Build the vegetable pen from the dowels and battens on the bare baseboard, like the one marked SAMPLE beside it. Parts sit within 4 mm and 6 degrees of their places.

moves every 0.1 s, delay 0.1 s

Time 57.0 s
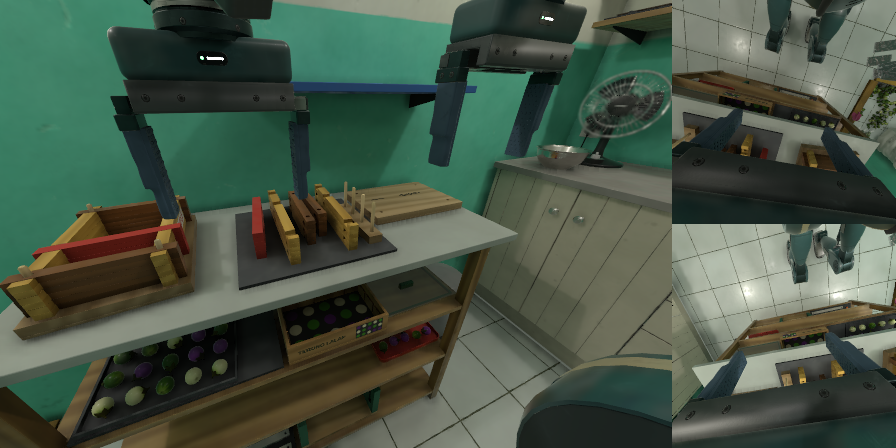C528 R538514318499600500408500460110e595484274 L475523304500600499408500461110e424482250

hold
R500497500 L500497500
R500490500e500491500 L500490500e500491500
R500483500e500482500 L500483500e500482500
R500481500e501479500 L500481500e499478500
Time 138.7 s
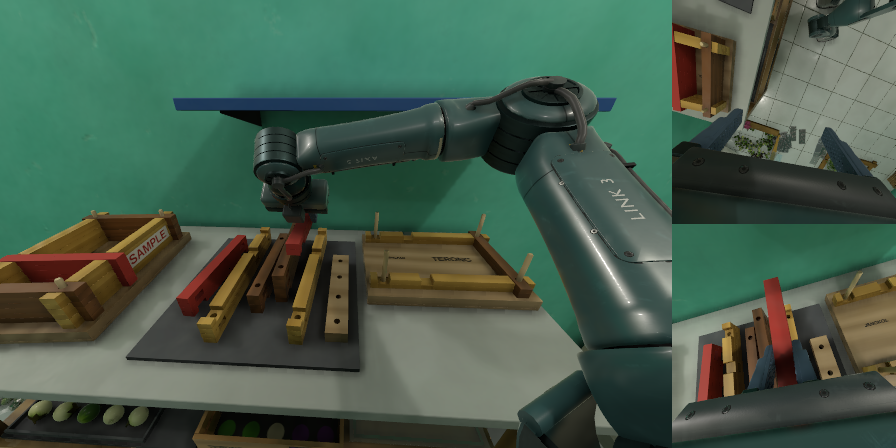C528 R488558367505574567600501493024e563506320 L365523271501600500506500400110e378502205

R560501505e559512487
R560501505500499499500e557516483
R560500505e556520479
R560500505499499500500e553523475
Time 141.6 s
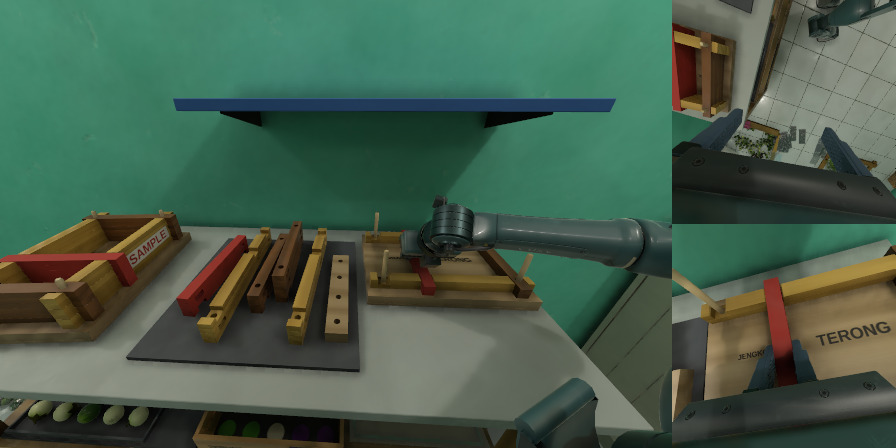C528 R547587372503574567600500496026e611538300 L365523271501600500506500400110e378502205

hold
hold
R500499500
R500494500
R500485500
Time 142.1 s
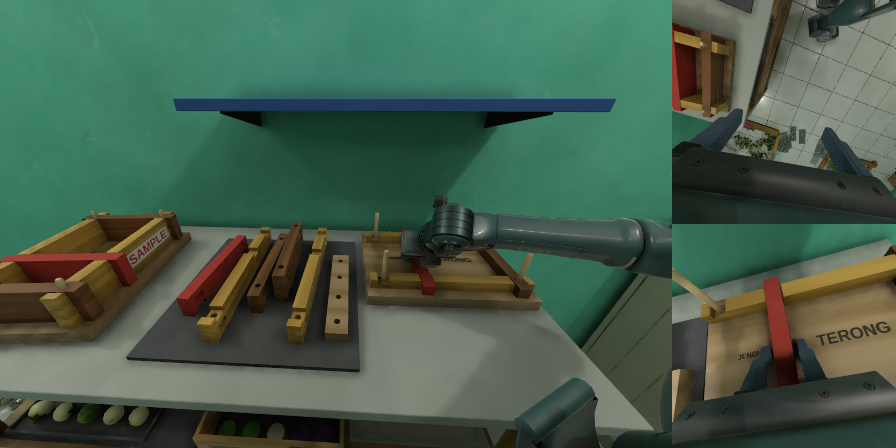C528 R547587372503575567600500496037e612538300 L365523271501600500506500400110e378502205

R500471500
R497459500
R489455500499500500500
R478457501
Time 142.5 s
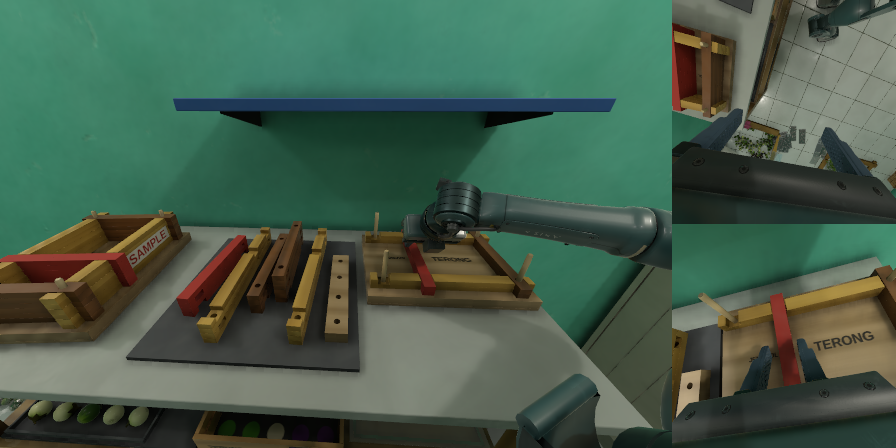C528 R546573372502575567600500496037e610534301 L365523271501600500506500400110e378502205

R464468502498500500500e473469523
R451480503496499500500e463466528
R443491504496499500500e455470530
R439498504496500500500e448476530
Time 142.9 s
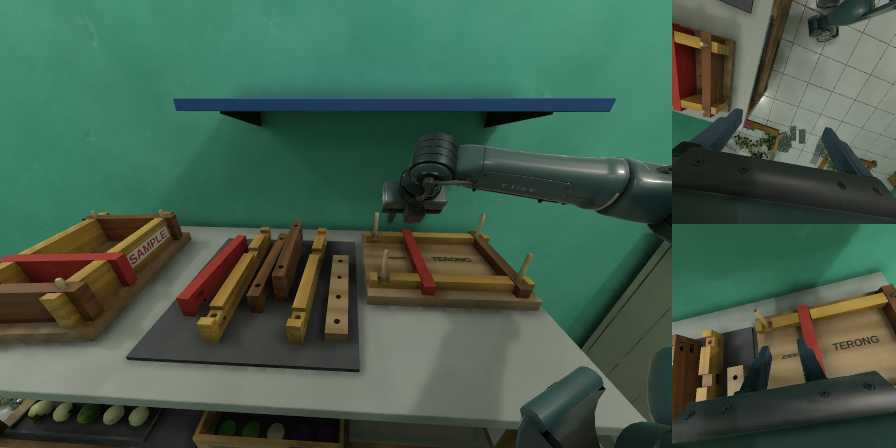C528 R528560373502577563600500497037e595521312 L365523271501600500506500400110e378502205

R437501504496500500500e444480527
R437501504496499501500e444485522
R437500504497499501500
R438500504497499500500
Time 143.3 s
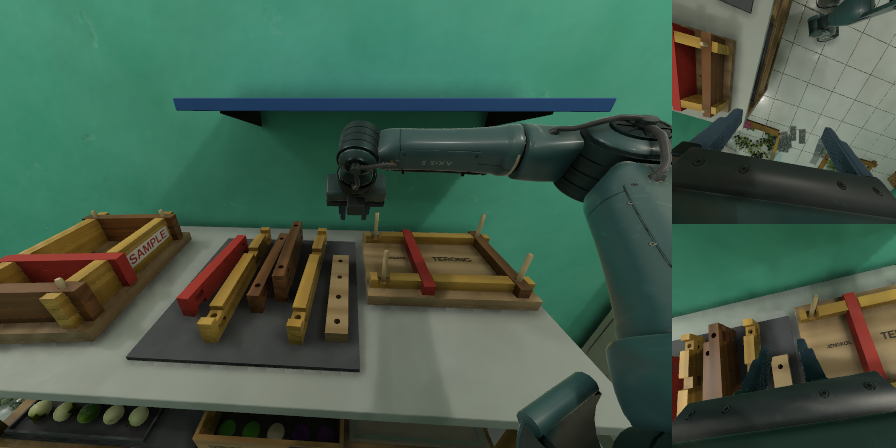C528 R501560375501581558600500498037e569514323 L365523271501600500506500400110e378502205

R439501503496499500500
R444503503496499501500
R457510503
R472518503499500500500
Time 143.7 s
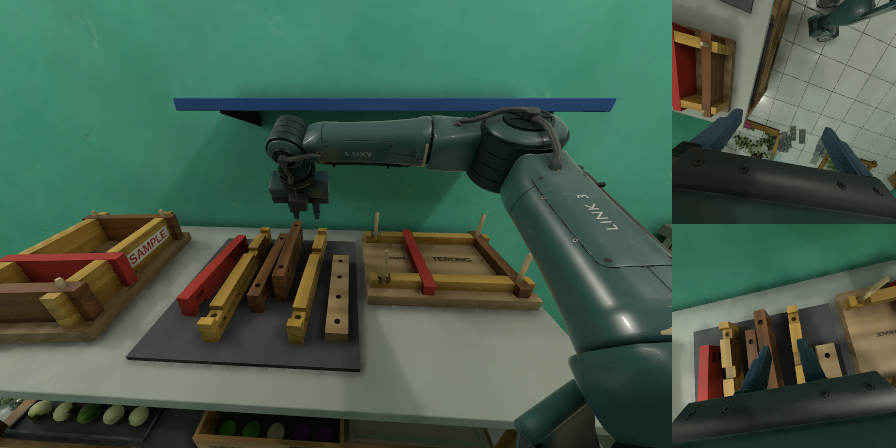C528 R473563376501585553600500498037e546515326 L365523271501600500506500400110e379502205

R486519502
R495516501
R499509500
hold
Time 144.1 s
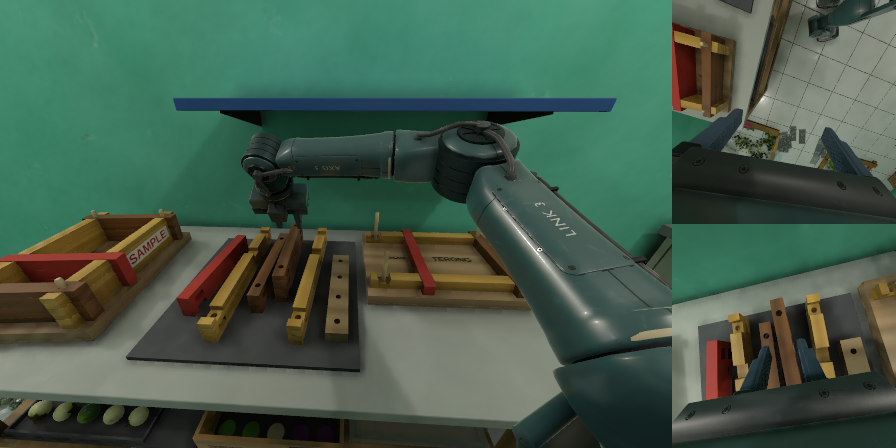C528 R469569376501585553600500498037e541518327 L365523271501600500506500400110e378502205

hold
hold
R500505501
R500511501
R500518500
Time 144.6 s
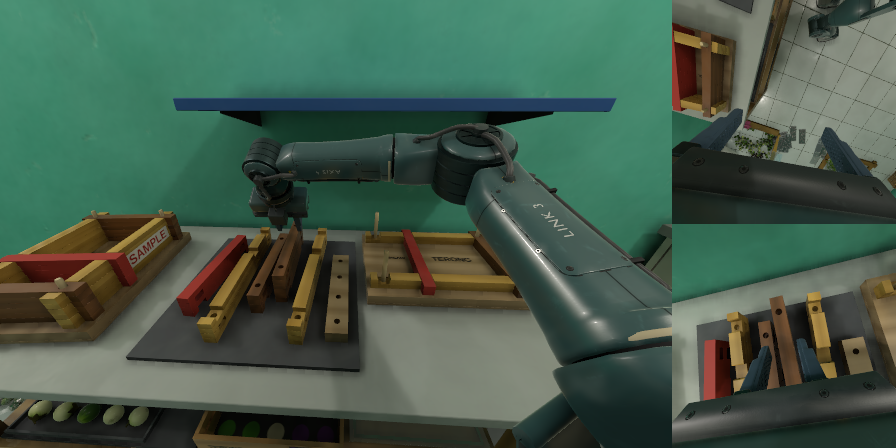C528 R469571376501585553600500498037e541519327 L365523271501600500506500400110e378502205

R500522500e500506502
R500520500
R500514500500500500464
R500507500
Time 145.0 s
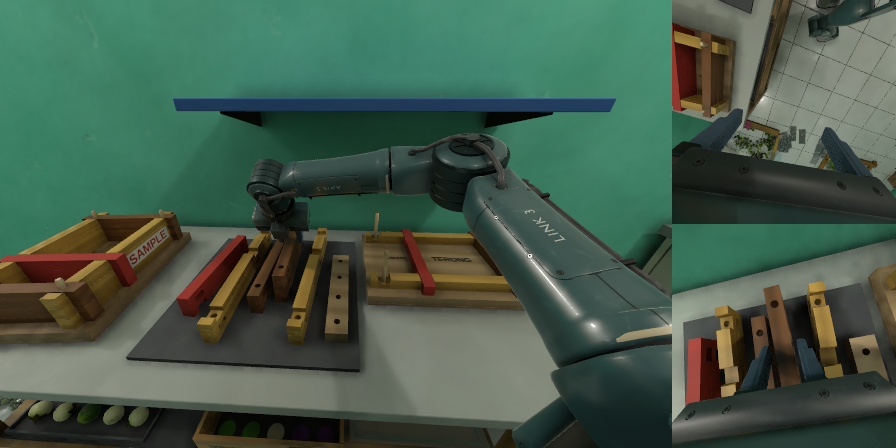C528 R469580376501585553600500498037e541522328 L365523271501600500506500400110e378502205

hold
hold
hold
hold
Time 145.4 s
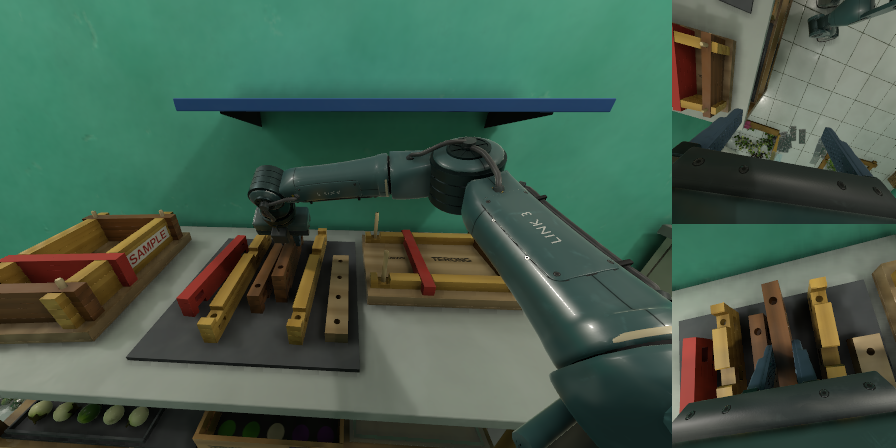C528 R469581376501585553600500498024e541522328 L365523271501600500506500400110e378502205

R500499500
R500494500
R500486500
R500474499
R502463499
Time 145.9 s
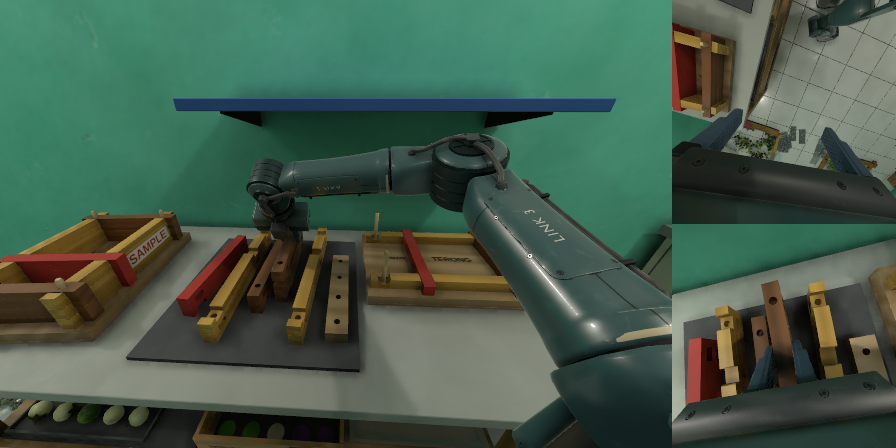C528 R469575376501585553600500498024e541520327 L365523271501600500506500400110e378502205

R508457496
R516457493
R529466489
R539477485
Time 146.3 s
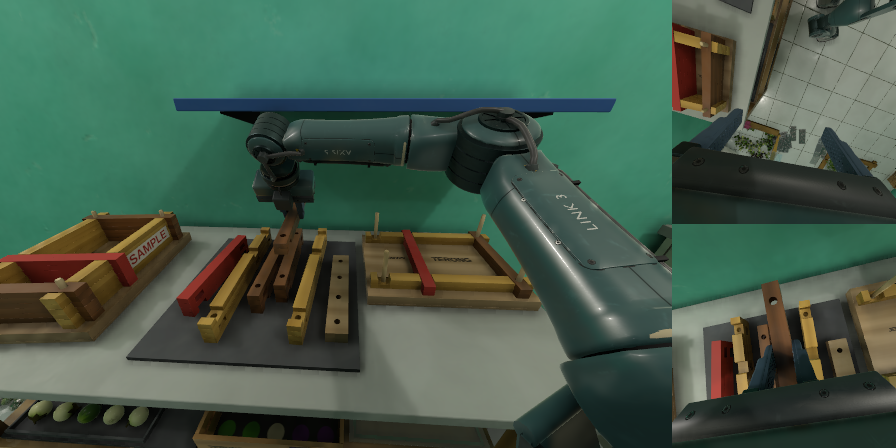C528 R479556373501585553600500498024e549512325 L365523271501600500506500400110e378502205

R547488482500501500500
R550496481e550497490
R544501484499501500500e543500489
R534503487
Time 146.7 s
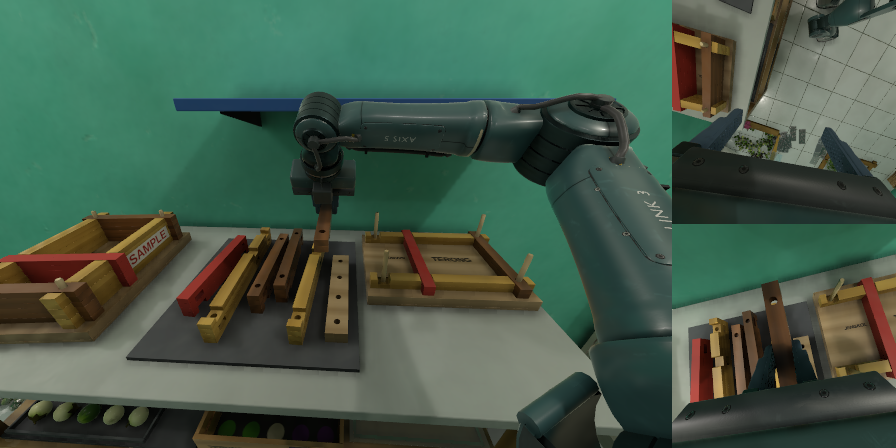C528 R497554366501585553600501497024e570510321 L365523271501600500506500400110e378502205

R520505492500501499500
R510507496500501499500
hold
R501502500
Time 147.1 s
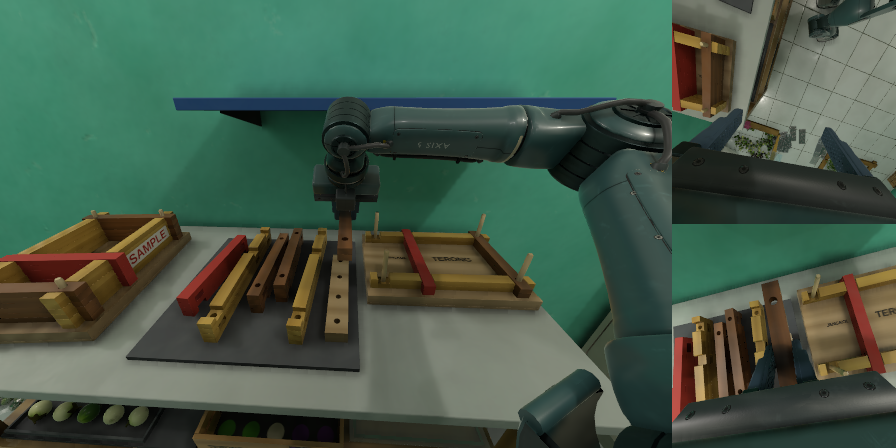C528 R503556364502585553600500496024e576512319 L365523271501600500506500400110e378502205

hold
hold
R504502503
R510503506
R519506512
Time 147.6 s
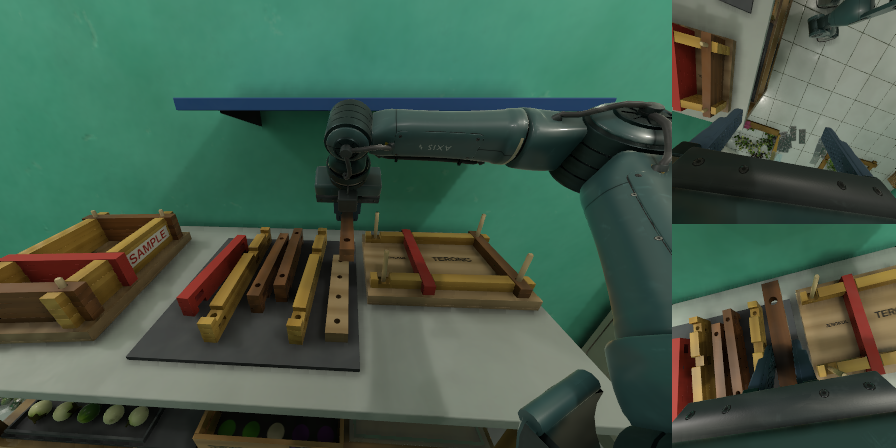C528 R505556365502585553600500496024e577513319 L365523271501600500506500400110e379502205

R526508517
R533510521
R535511523
R530511520500501500500
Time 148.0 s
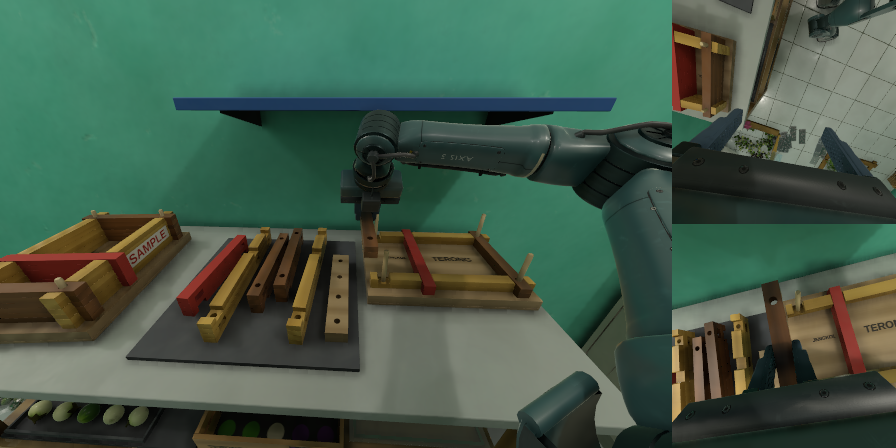C528 R518561374502585553600500496024e587519317 L365523271501600500506500400110e378502205

R522509514e513506494
R512509507
R504509502
R501509500
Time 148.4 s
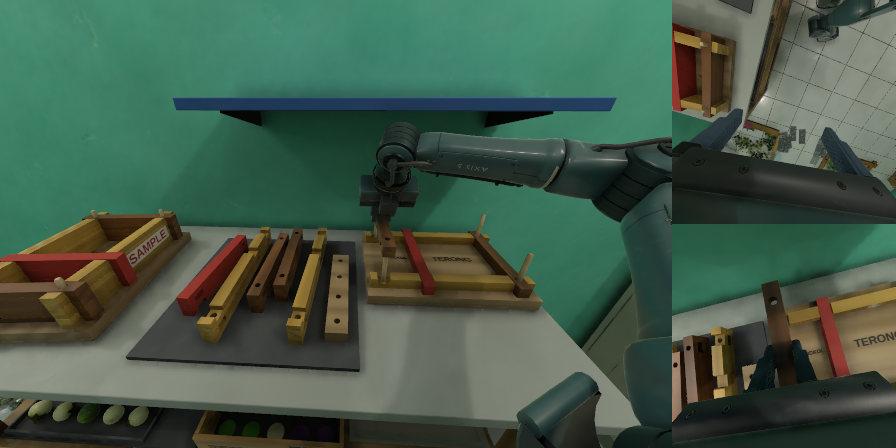C528 R525565378503585553600500496024e591521315 L365523271501600500506500400110e378502205

R500508500
R499508500
R499509500
hold
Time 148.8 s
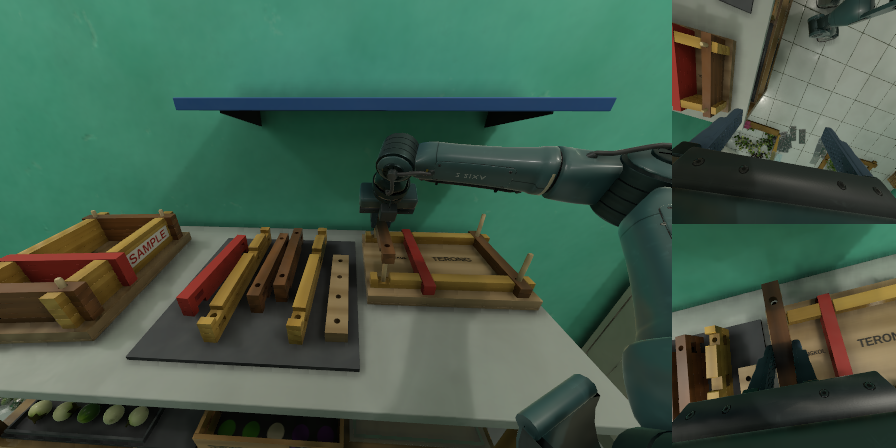C528 R524569378503585553600500496024e591523316 L365523271501600500506500400110e378502205

hold
hold
R500500500
R500501500
R500507500
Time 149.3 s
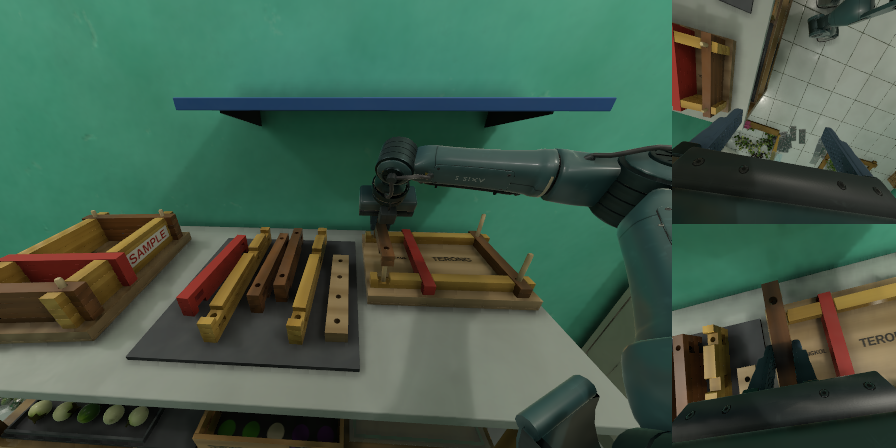C528 R524569378502585553600500496024e591523316 L365523271501600500506500400110e378502205

R501514500
R501522500
R500528500
R500526500
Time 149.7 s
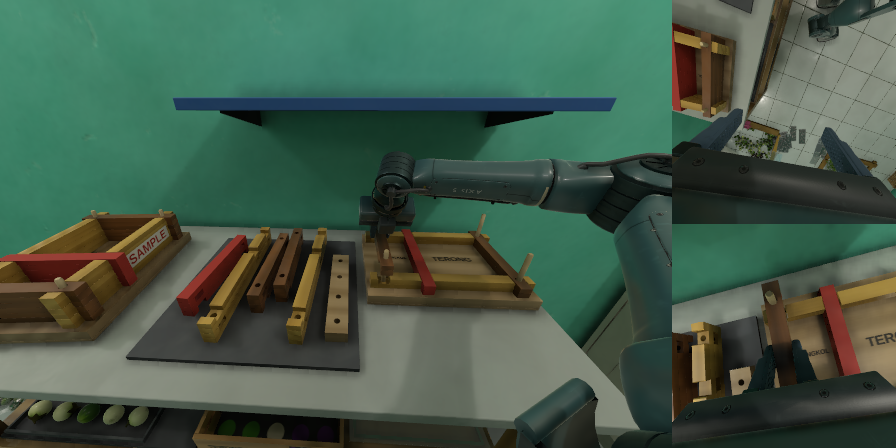C528 R524579378502585553600500496024e591526317 L365523271501600500506500400110e378502205

R500521500
R500517500e500503501
R500514500e500503501
R500508500e501501500
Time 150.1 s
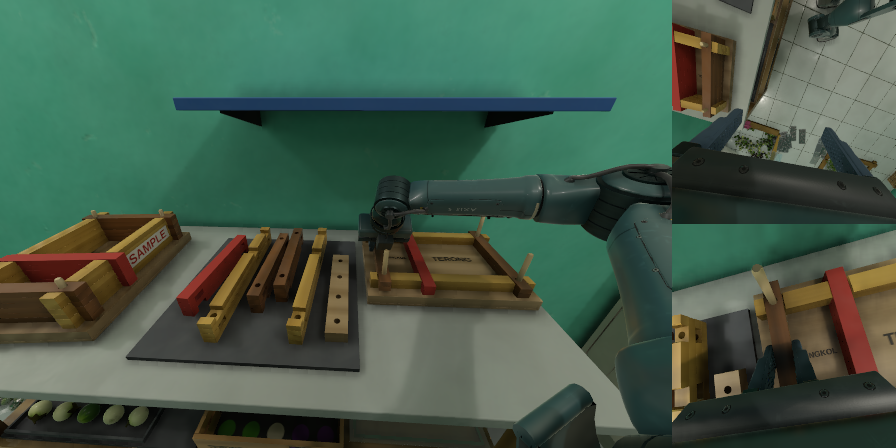C528 R524587378502585553600500496024e591529317 L365523271501600500506500400110e378502205

hold
hold
hold
R500501500501500500513
hold
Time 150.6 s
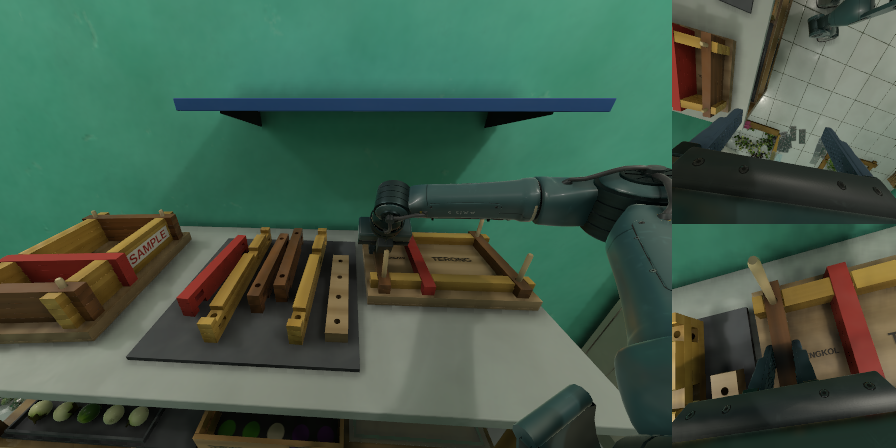C528 R525587378502585553600500496024e591529317 L365523271501600500506500400110e378502205

R500500500
hold
R500496500
R500490500
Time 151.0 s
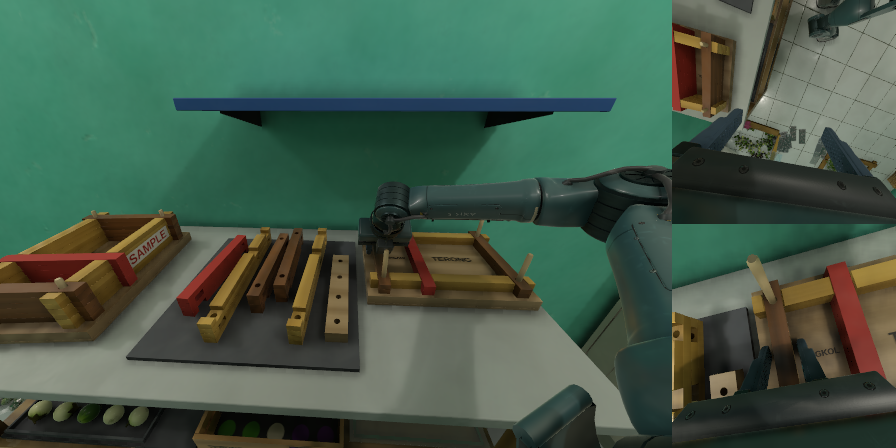C528 R525587378502584554600500496037e591529317 L365523271501600500506500400110e378502205

R500480500
R499468500
R494459499
R486455497501500500500e490480500
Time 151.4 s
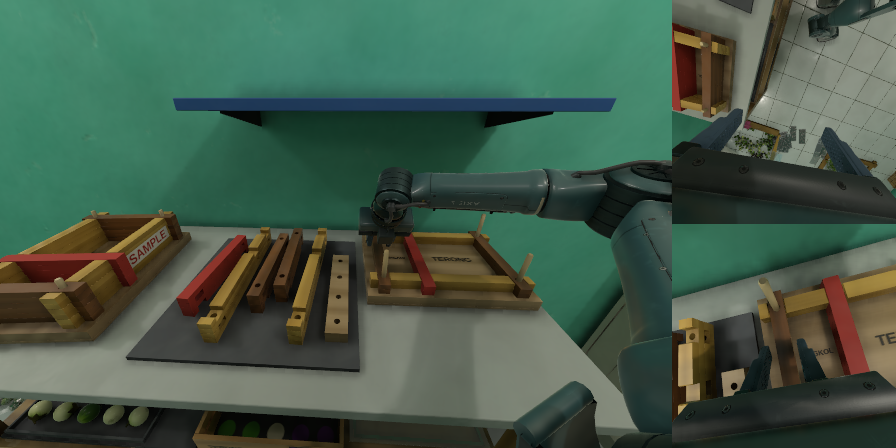C528 R524576378502584554600500496037e591525317 L365523271501600500506500400110e378502205

R475460496503500500500
R462472495505500500500
R451484493506500499500
R445493492507500499500
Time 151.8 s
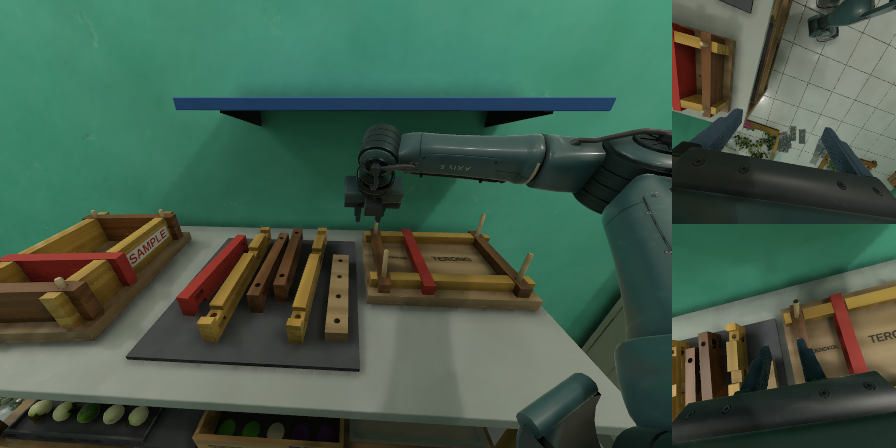C528 R511561376502581558600501496037e579516320 L365523271501600500506500400110e378502205

R442498492507500500500e450487512
R441499492507500500500e446488509
R440498492508499500500e444492506
R440498491508499500500e443496503
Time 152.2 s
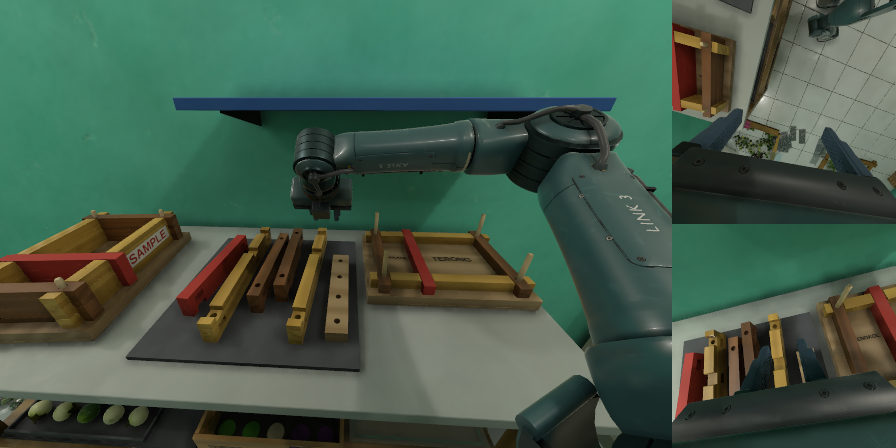C528 R485560372503575566600500496037e555512324 L365523271501600500506500400110e378502205

R441499491507500500500e442498498
R441499492507500500500
R445504492507499500500
R452511493507499500500
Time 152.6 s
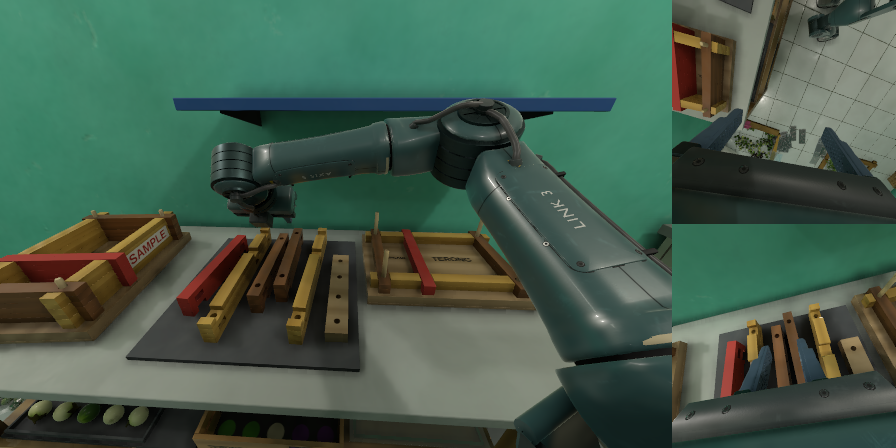C528 R459560368503567574600500496037e530512322 L365523271501600500506500400110e378502205

R464521495505500500500
R477529497503500500500
R488529499
R495523500
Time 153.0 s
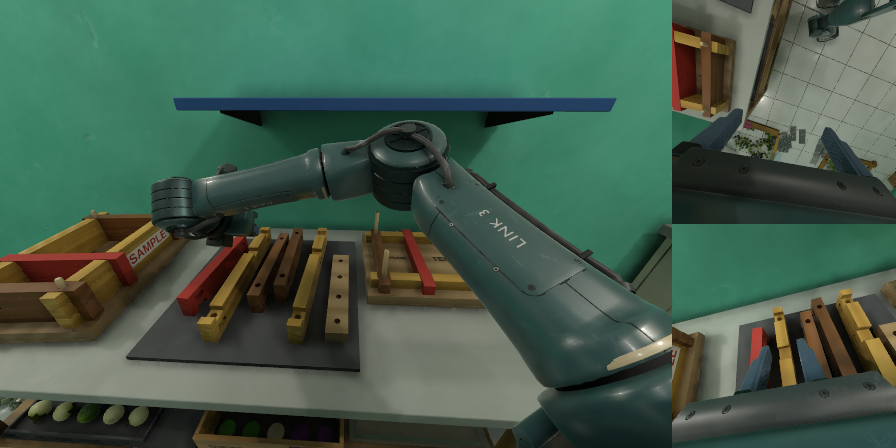C528 R445570366503562578600500496037e517520320 L365523271501600500506500400110e379502205

R499513500
hold
hold
R500500500
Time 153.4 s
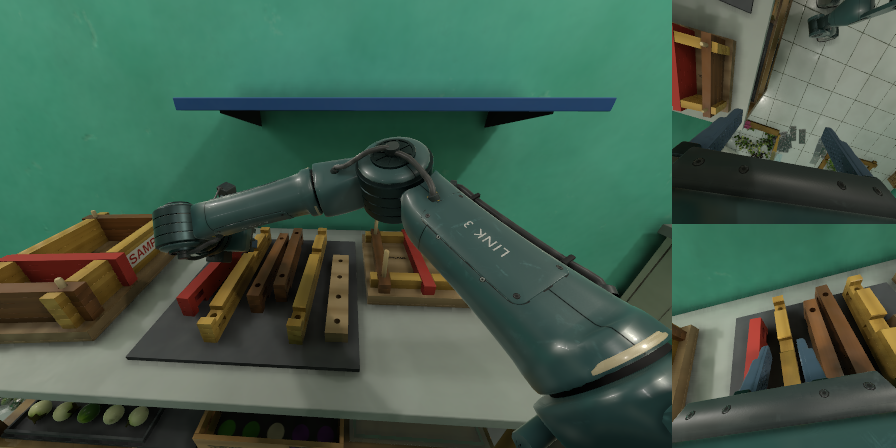C528 R444575366503562578600500497037e516521321 L365523271501600500506500400110e378502205

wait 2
R500505500
R500511500
R499519500
R499523500
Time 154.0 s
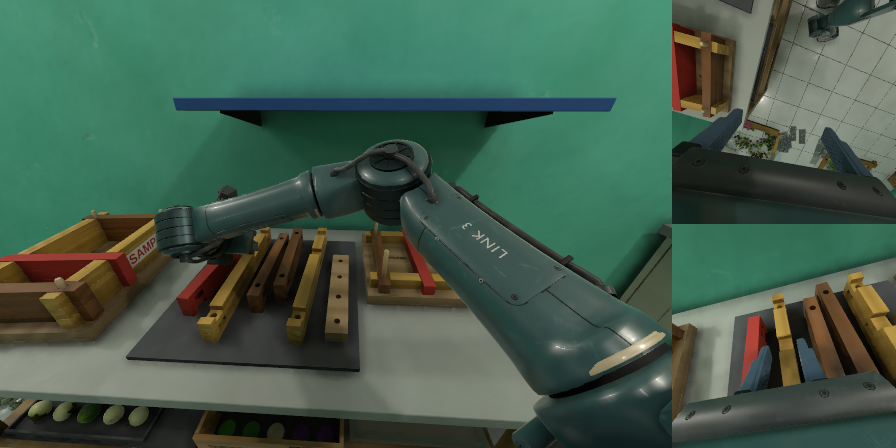C528 R444578366503562578600500497037e515524321 L365523271501600500506500400110e378502205

R500520500
R500513500501500500464
R500507500
hold
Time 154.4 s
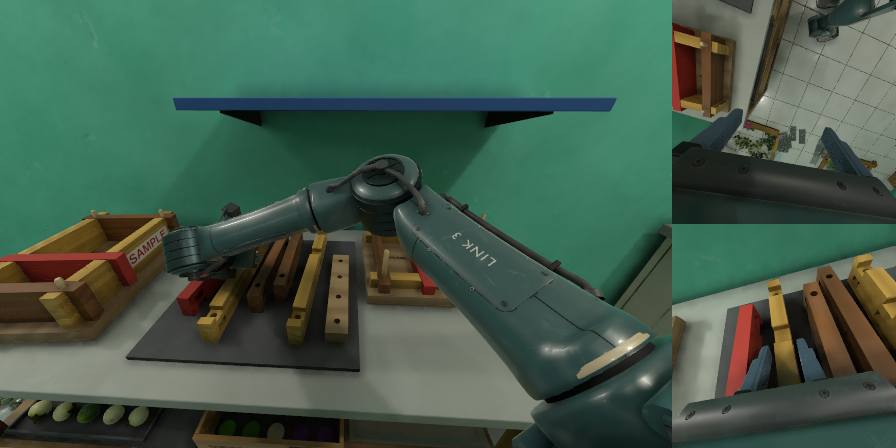C528 R444586365503562579600500497031e514527321 L365523271501600500506500400110e378502205

hold
hold
hold
R500499500
R500493500
